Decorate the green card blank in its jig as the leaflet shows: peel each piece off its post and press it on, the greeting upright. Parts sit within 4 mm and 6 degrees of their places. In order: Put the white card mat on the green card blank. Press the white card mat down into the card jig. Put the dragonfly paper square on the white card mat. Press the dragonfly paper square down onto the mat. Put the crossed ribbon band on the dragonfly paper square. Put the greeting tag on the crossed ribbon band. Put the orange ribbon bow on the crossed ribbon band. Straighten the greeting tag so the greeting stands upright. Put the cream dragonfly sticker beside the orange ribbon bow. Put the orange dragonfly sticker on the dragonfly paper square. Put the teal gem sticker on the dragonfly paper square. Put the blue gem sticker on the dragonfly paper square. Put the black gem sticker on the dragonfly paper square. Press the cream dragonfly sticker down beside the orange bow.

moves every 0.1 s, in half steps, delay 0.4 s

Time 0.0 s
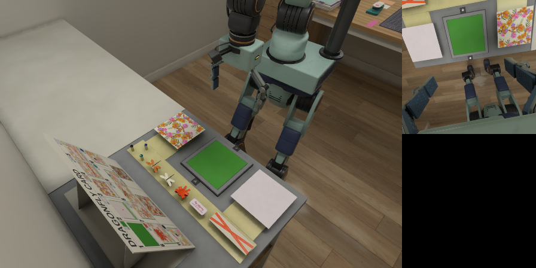C547 R524630402500600500424500565138e570519465

hold
B496501500
B486504500
B472509500
B459513500
B449516500
B444517500
B442517500
B445517500
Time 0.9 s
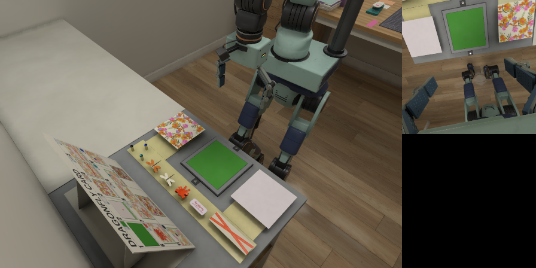C547 R530630407500600500424500565138e575519468

B452515500
B462512500
B474508500
B487504500
hold
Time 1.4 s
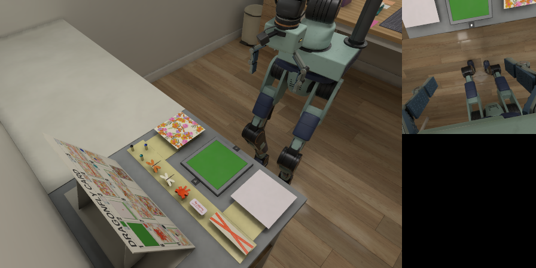C547 R560630425500600500424500565138e606519488

hold
hold
hold
hold
hold
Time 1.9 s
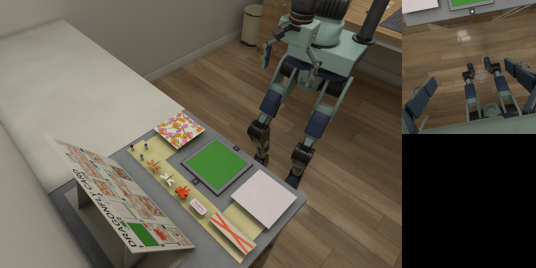C547 R566630429500600500424500565138e612519492

R497520494499488506460
R494544486498474512460
R494566474498462520460
R489580465496452525460
R488582455494450528460
R487580448491452529460
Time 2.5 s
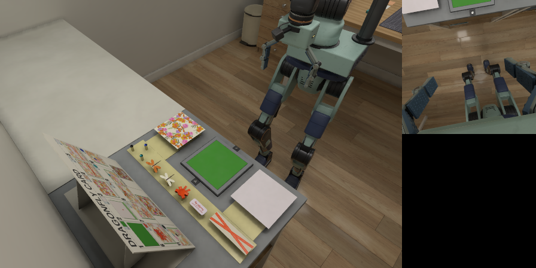C547 R565631429498600500422499562137e612519491

R489578435489452533460
R492572430485456535460
R499556438486464531460
R504542450488474523469
R503532456489478521500
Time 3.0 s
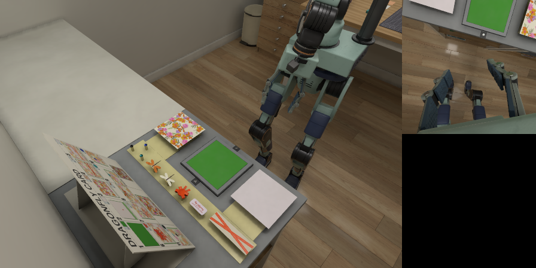C547 R562652418478597491405481526073e609523480

R501532455488478523500
R504528446486478526500e660602414
R505524437483478532500e658626426
R505522432481476540500e658652440
R508520431478474545500e649672460
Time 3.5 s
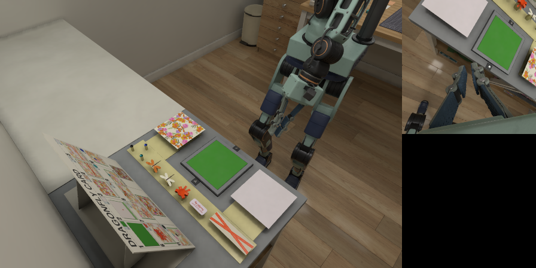C547 R562668402459586470410457498013e633538453

R511514433475474550500e638690481
R513506441476478553500e625690508
R518498455477484556500e609688534
R521494470478488558500
R525490484482492559500e579690581
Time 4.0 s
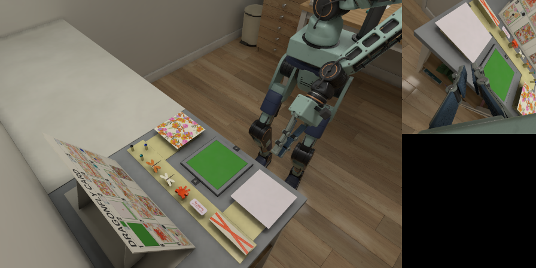C547 R563675386444564448430429489013e670577440

R528486495486494556500e553668592
R525492504490498549500e534650593
R522494505493500539500e516614577
R513496505496500525500e505564546
R505500503
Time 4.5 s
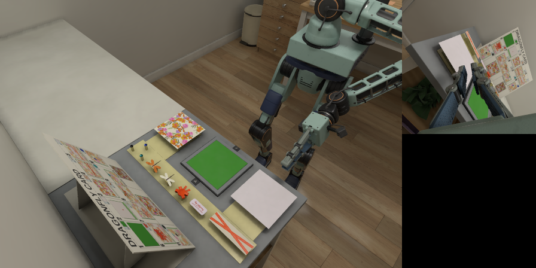C547 R568674377431525433470405495013e690616451

hold
hold
hold
hold
R495520497e491500486
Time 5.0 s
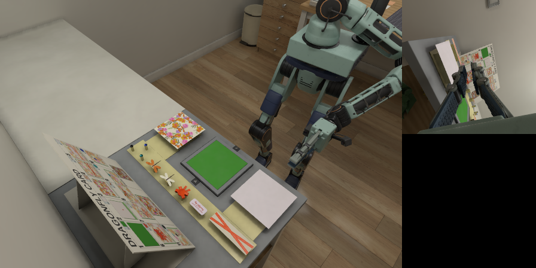C547 R572673378427501431500400500013e695640466

R488542496e480496469
R485554494e472490455
R486554492e467486448
R483552489500500500500e462490448
R477546483e459496450
R471528478502500501500e456492451
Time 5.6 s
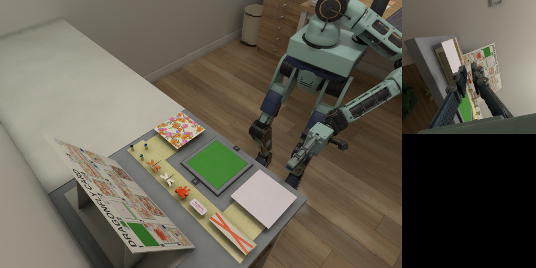C547 R571679377427500431500400500013e693639463

R468510471e456484451
R473502474e465480460
R483500482e474486472
R491500491
hold
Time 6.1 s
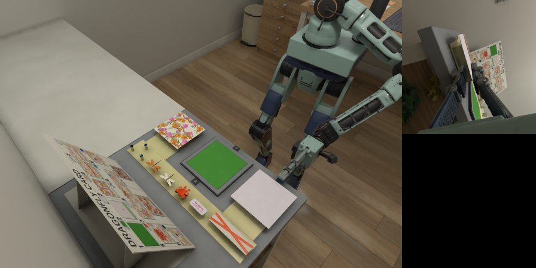C547 R564690373427499432501400500013e682637449

hold
R500500500500500500487
hold
hold
hold
hold
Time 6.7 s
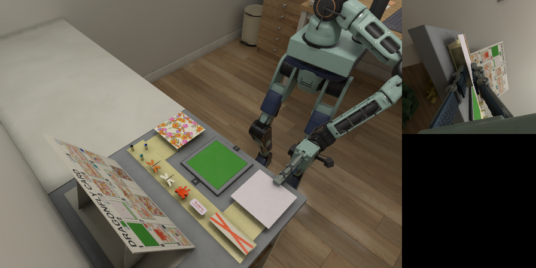C547 R561690370427500431500400500013e676634443

hold
hold
hold
R500488500
R499476502
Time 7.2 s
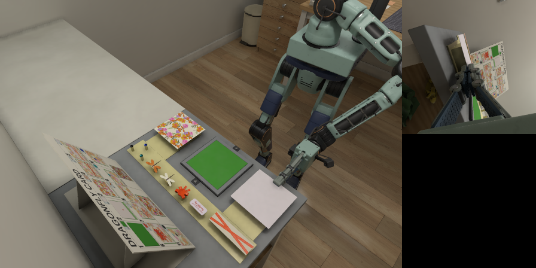C547 R561690370427500431500400500000e676634443

R494462506
R485456515
R462462536501500498500
R439476558502500496500
R428486570502500496500
R427494572504502497500
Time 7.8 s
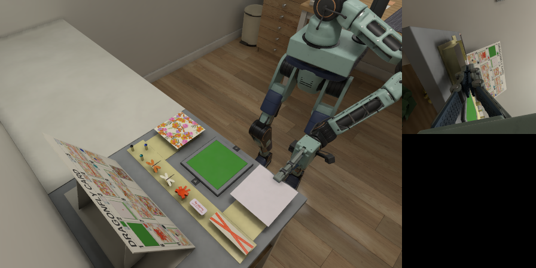C547 R560682371427500431500400499000e678630443

R426496574504502497500
R425496576504500497500
R430496571504500497500e436510468
R434496564504500497500e425498462
R448498549502500496500
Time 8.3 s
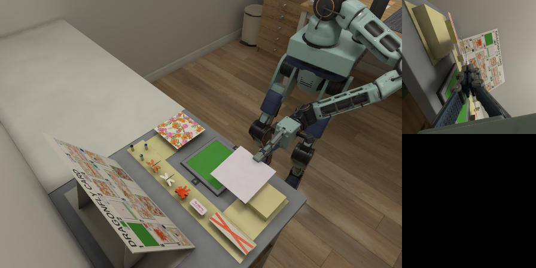C547 R544679387427504432497400497000e672630439

R466498534
R483498518
R494498506500502500500
hold
R501500498
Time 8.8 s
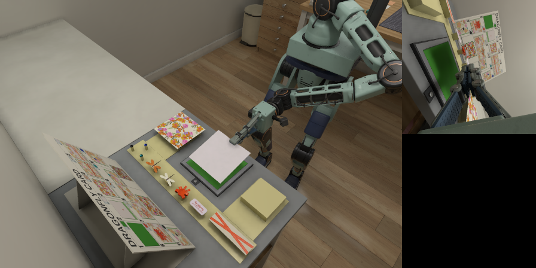C547 R527678405428508431494400494000e654634431

hold
hold
R498500499
hold
hold
hold
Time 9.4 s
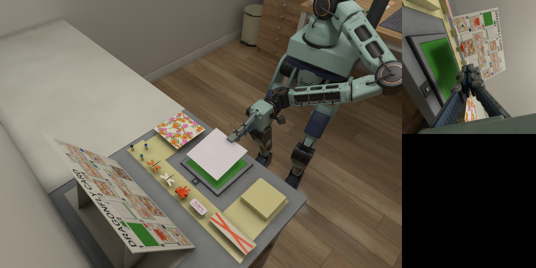C547 R526678406427508432494400494000e654634430

R499514497513500489500
R499528497524500477500
R499534497528500470500
R498534499529500468500
R498530499526500473500
R499522502520500479500
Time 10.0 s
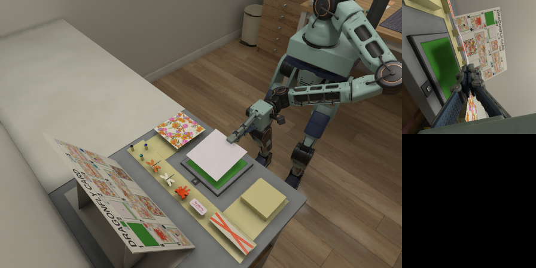C547 R526680405428516433489401489000e653629429

R500512500511498488500
hold
hold
hold
R502504501
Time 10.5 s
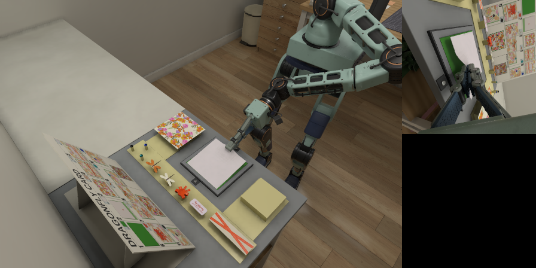C547 R526687405435545439467411469000e647615424

R504508502
R504510502
R502510501
R502508501
hold
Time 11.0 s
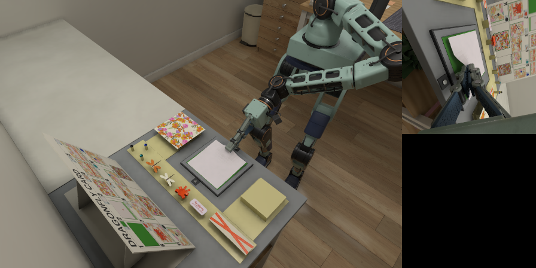C547 R526688405436547439466412468000e645614424

hold
R500506500503500499510
hold
R502504501
R510502507e508498502
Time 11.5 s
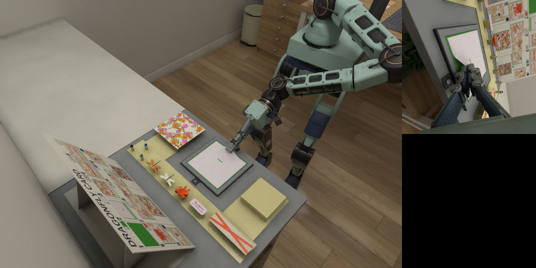C547 R526689405436546439466411468000e646616424

R518500517501502498505e520502506
R525500525
R527496526
R517496516501500498497
R504490505501500498489
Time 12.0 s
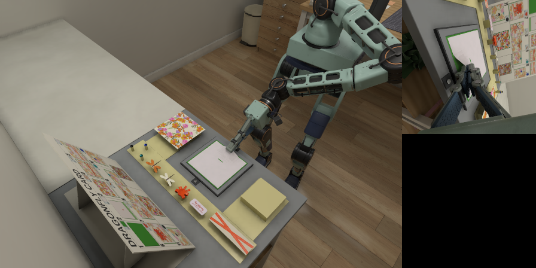C547 R527689405435546439467411468000e647616424

R490488493
R477492479
R464498465
R455500457
R451502456
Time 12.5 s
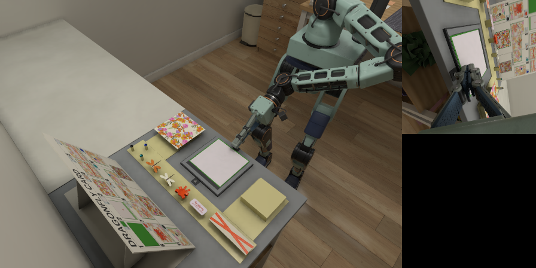C547 R531688410436547440465412468000e651615425

R451502456e461506493
R459504462e471512496
R470508470e477508497
R482512483e483506498
R493516492
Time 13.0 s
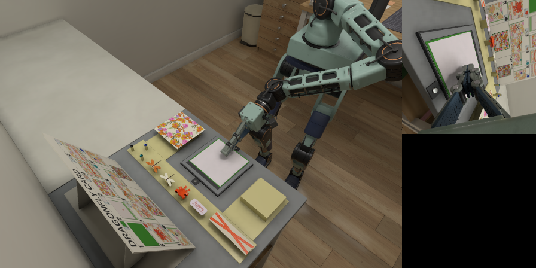C547 R519687398436547440465412468000e640613423

R499518497
R500516500
R499512502
hold
hold
